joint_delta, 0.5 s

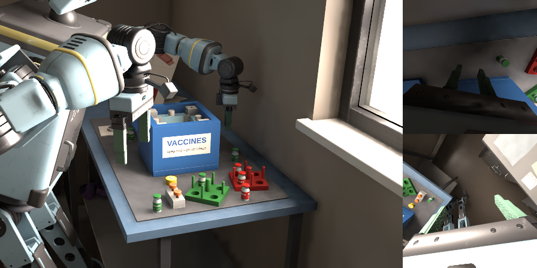R joints 149 83 -104 131 -68 106 -115, 302 -371 321, 0 0 -100, -25 -97 0, 110. L joints 108 53 -103 86 91 -77 34, 531 365 107, 0 0 -100, 3 -100 0, 37. Torso joints 471. Base. Camera 442 -1310 715, 0 93 -36, 100 1 3

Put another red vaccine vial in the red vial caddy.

R497500498500498498500500 L492636491500500514364502 T501 B500500500
